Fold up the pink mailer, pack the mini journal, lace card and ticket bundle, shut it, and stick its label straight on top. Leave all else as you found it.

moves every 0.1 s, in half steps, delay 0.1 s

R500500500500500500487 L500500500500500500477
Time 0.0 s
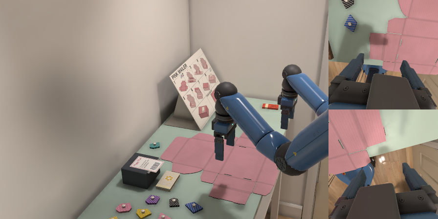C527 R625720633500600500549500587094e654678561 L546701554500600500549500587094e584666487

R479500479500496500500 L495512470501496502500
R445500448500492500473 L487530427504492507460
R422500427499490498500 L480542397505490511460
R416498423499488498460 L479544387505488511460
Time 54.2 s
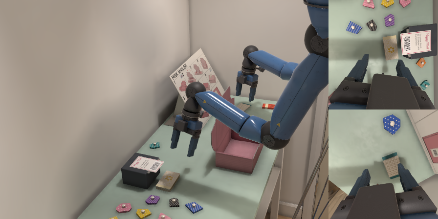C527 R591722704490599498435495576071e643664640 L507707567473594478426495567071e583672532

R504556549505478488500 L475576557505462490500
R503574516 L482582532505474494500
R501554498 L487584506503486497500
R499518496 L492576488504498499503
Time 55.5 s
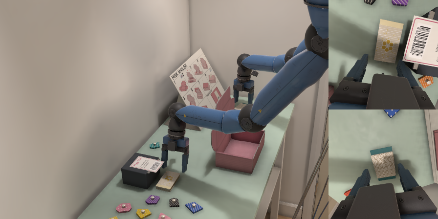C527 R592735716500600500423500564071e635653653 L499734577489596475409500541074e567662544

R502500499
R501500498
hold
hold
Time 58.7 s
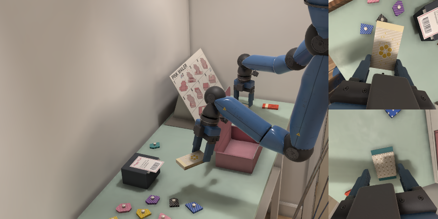C527 R592735716500600500423500564071e635653652 L526707556475596488455500590059e598677520

L602502484500558500500
L606504491499558498500
L606508512499556498500
L600512541500552500500
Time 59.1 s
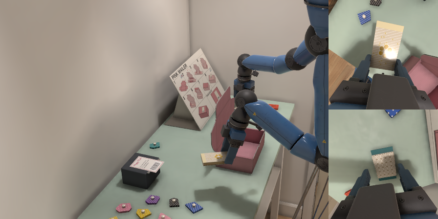C527 R592735716500600500423500564071e635653652 L550708554472596500499500600059e618677503

L584516573500542500500
L568518597501532498500
L554518611501524498500
L549522615501520498500
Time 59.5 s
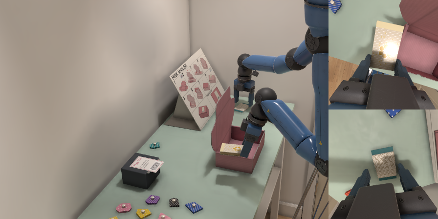C527 R592735716500600500423500564071e635653652 L566711568473596507527501596059e616675495

L543530608502518499500
L534540592502516499500
L515556558
L498570528
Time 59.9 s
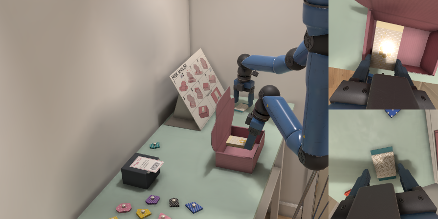C527 R592735716500600500423500564071e635653652 L576719592475596511542500591059e609678508

L489576512
L487574506500500500500
L493560504
L499542502500500500510
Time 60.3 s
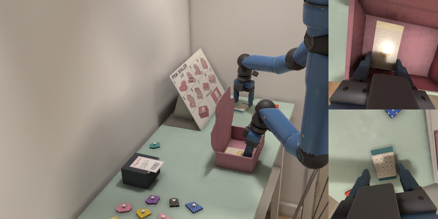C527 R592735716500600500423500564071e635653652 L574736594475596511542500591059e608678510

L500520500
hold
L500500500
L500500500
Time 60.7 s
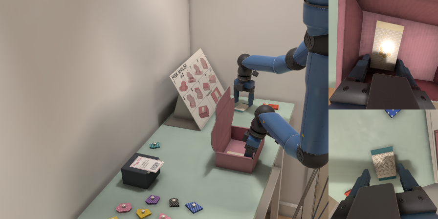C527 R592735716500600500423500564071e635653652 L574740595475596511542500591069e608678511

hold
hold
R498512501 L502452499
R494524502 L503404497
R494528502500498500500 L502392485499502498500
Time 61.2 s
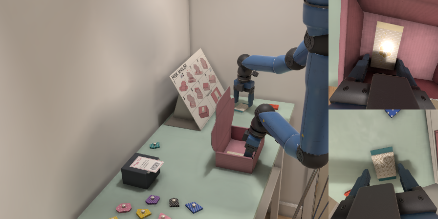C527 R592737716500600500423500564071e634653653 L574736595475596511542500591069e608678510

R498524501 L497404468496504495500
R500514500 L488436433493508490500
L482468397491512484500
L479484379488514481500
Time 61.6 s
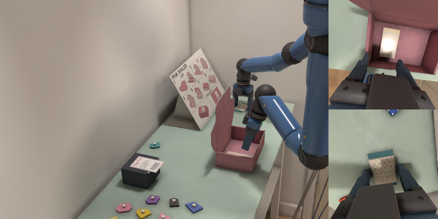C527 R591742716500600500422500563071e632648657 L573716587480597510545500589069e609677507

L481488379488514481500
L481488379488514481500
R500500500500500500482 L481488389489514483500
L488492433491508490500
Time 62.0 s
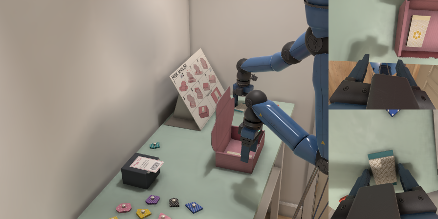C527 R591741716500600500422500563071e631648657 L568713560495600504554499584069e619676498

L497498476
L499500496498500499500
hold
hold
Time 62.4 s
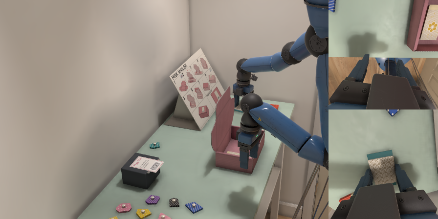C527 R591742716500600500422500563057e632648657 L567712551500600500557500582069e623675499

R500496500
R500468500
R500436500
R501410498
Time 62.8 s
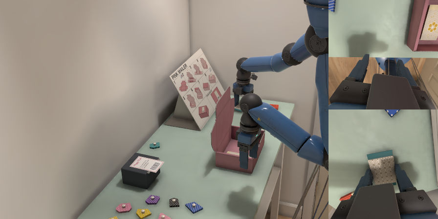C527 R591739716500600500422500563057e633650655 L567712552500600500557500582069e622675499

R501396498
R501428498
hold
R501498502
